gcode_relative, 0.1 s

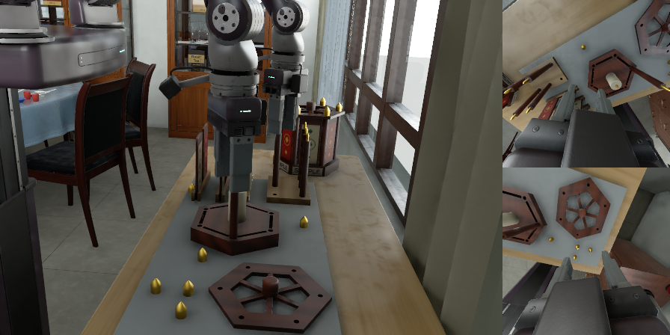R 432 -282 234, 1 0 -100, 44 -90 0, 58. L 505 49 233, -1 -1 -100, -60 -80 1, 40. Base. Camera 497 -927 471, -5 94 -32, 100 7 4

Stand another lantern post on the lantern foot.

T2 G91 G1 X11.4 Y20.8 Z-2.8 A0.0 B-0.1 C-0.8 S39.9
